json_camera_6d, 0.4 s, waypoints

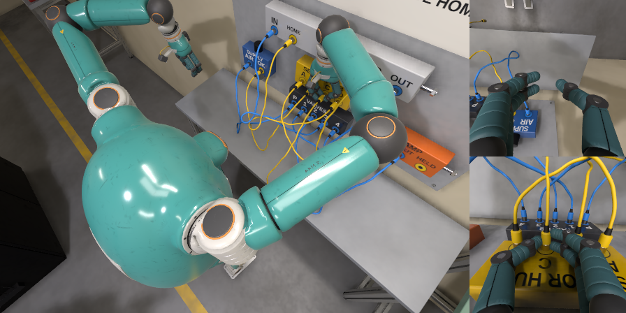R 279 -194 804, 20 44 88, -74 -52 42, 9, tips 0 -16 144, 12 11 146, -12 9 146. L -157 -320 919, 23 40 89, -68 -59 44, 25, tips 0 22 145, 12 -20 146, -12 -21 146. Base. Camera 1675, -13 -49 -86
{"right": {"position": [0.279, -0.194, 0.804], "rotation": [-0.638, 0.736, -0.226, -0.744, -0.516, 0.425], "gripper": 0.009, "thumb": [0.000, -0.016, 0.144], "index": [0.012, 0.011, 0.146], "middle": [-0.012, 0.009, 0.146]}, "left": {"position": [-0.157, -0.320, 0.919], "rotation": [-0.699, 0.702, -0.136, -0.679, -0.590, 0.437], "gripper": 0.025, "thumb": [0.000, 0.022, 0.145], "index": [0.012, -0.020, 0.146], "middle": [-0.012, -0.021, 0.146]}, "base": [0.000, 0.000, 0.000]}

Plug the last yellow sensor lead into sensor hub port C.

{"right": {"position": [0.284, -0.198, 0.806], "rotation": [-0.638, 0.740, -0.213, -0.743, -0.518, 0.424], "gripper": 0.000, "thumb": [0.000, 0.017, 0.125], "index": [0.012, -0.014, 0.132], "middle": [-0.012, -0.018, 0.131]}, "left": {"position": [-0.155, -0.322, 0.920], "rotation": [-0.699, 0.702, -0.138, -0.679, -0.590, 0.438], "gripper": 0.025, "thumb": [0.000, 0.021, 0.145], "index": [0.012, -0.020, 0.146], "middle": [-0.012, -0.021, 0.146]}, "base": [0.000, 0.000, 0.000]}
